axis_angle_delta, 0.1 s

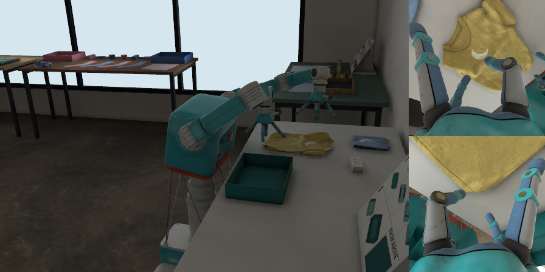R 324 31 67, 0 -1 -100, 3 -100 1, 56, tips 0 -35 123, 93 0 111, 0 34 123, -97 0 108. L 550 168 137, -1 -20 -98, -3 -98 20, 41, tips 0 27 123, 93 0 111, 0 -27 123, -97 0 108. Base. Camera 699 -1791 781, -33 88 -35, 94 34 -4

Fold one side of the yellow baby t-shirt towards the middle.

right position: 0.0 0.0 0.1; rotation: 0.50 -0.86 -0.01 0.1; thumb: 0.0 0.0 0.0; index: 0.3 0.0 -0.3; middle: 0.0 0.0 0.0; ring: 0.0 0.0 0.0
left position: 0.4 -1.3 1.0; rotation: 0.84 -0.47 0.28 6.2; gripper: 4.0; thumb: 0.0 0.0 0.0; index: 0.3 0.0 -0.3; middle: 0.0 0.0 0.0; ring: 0.0 0.0 0.1
base: 0.0 0.0 0.0
